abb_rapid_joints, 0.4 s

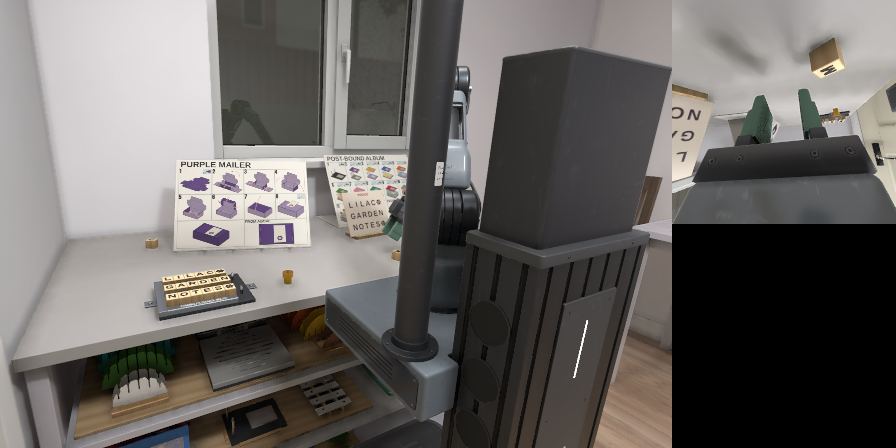R joints 37 29 113 36 57 41, 419 -154 806, 13 52 -85, -98 22 -1, 35. Torso joints 388. Base. Camera -454 525 1119, 85 -47 -26, -48 -88 3
MoveAbsJ [36.8,29.0,113.0,35.6,57.3,41.0], vmax, fine, tool0;
g_MoveTo 35.2;
Set_torso [388.3];
Set_base [0.0,0.0,0.0];

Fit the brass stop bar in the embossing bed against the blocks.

MoveAbsJ [46.7,41.4,91.3,30.0,68.1,42.0], vmax, fine, tool0;
